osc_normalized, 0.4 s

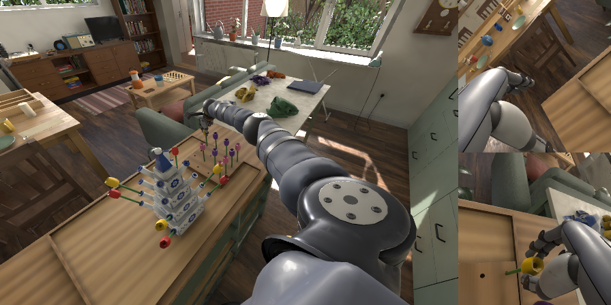R 728 -515 147, 0 -1 -100, 92 -40 0, 22, tips 15 27 124, 24 63 125, 6 63 125, -10 41 64, -21 39 58. L 534 295 454, 0 0 -100, -100 0 0, 96, tips 15 12 123, 21 -106 124, 4 -106 125, -13 -107 122, -28 -104 102. Base. Head -46 43. Camera 108 -60 703, 51 -52 -68, -72 -70 0

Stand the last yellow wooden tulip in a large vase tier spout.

[-0.022, 0.023, 0.340, 0.024, 0.023, 0.028, 0.88, 0.003, 0.023, -0.008, -0.004, -0.025, -0.007, 0.001, -0.016, -0.007, -0.003, 0.000, -0.019, 0.004, 0.000, -0.009, 0.000, 0.000, 0.000, 0.000, 0.000, 0.000, -1.00, 0.000, 0.000, 0.000, 0.000, 0.000, 0.000, 0.000, 0.000, 0.000, 0.000, 0.000, 0.000, 0.000, 0.000, 0.000, 0.000, 0.000, 0.000, 0.000, 0.000]
